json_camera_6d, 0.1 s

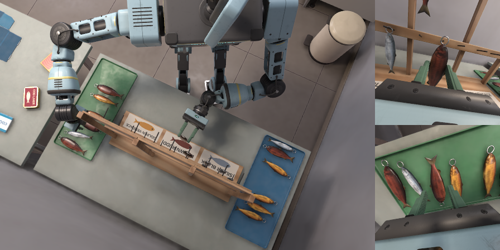R -500 -12 1408, 0 18 98, 46 -87 16, 51. L -14 56 1317, -52 84 -16, -86 -51 8, 40. Base. Camera 1447, 0 -19 -98
{"right": {"position": [-0.500, -0.012, 1.408], "rotation": [-0.890, -0.448, 0.087, 0.456, -0.875, 0.163], "gripper": 0.051}, "left": {"position": [-0.014, 0.056, 1.317], "rotation": [0.008, -0.177, -0.984, -0.855, -0.511, 0.085], "gripper": 0.040}, "base": [0.000, 0.000, 0.000]}

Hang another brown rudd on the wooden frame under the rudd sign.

{"right": {"position": [-0.500, -0.013, 1.408], "rotation": [-0.890, -0.448, 0.088, 0.456, -0.875, 0.162], "gripper": 0.051}, "left": {"position": [-0.047, 0.060, 1.321], "rotation": [0.008, -0.174, -0.985, -0.854, -0.513, 0.084], "gripper": 0.038}, "base": [0.000, 0.000, 0.000]}
